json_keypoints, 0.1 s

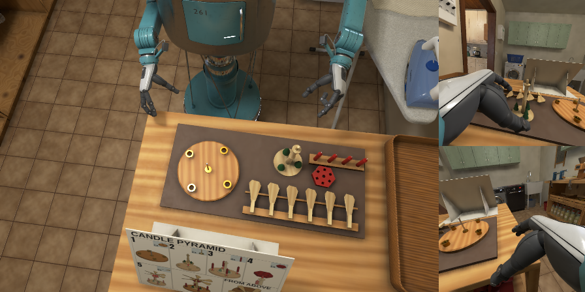R 367 -168 86, 46 59 -66, 81 -58 4, 96, tips 15 -12 123, 21 106 124, 4 106 125. L 396 329 174, 49 -65 -58, -87 -40 -29, 54, tips 15 1 124, 16 -93 125, 6 -44 74. Base. Camera 852 85 1034, -33 -5 -94, -7 100 -3
{"right": {"points": [311.8, -239.0, 164.7, 320.3, -133.7, 83.3, 414.3, -201.6, 88.1], "thumb": [15.0, -12.0, 123.1], "index": [21.2, 105.6, 124.3], "middle": [4.0, 106.3, 125.3]}, "left": {"points": [336.4, 406.8, 243.9, 363.5, 314.6, 163.3, 427.6, 344.2, 184.6], "thumb": [15.4, 0.7, 124.3], "index": [15.7, -92.5, 125.1], "middle": [6.1, -43.6, 74.2]}, "base": [0.0, 0.0, 0.000]}

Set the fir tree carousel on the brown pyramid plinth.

{"right": {"points": [312.1, -239.0, 164.4, 320.5, -133.8, 83.0, 414.5, -201.6, 87.8]}, "left": {"points": [393.8, 434.2, 250.6, 419.8, 339.5, 175.9, 471.2, 363.6, 185.4], "thumb": [15.4, -11.8, 124.3], "index": [15.7, -78.9, 125.1], "middle": [6.1, -43.5, 74.1]}}
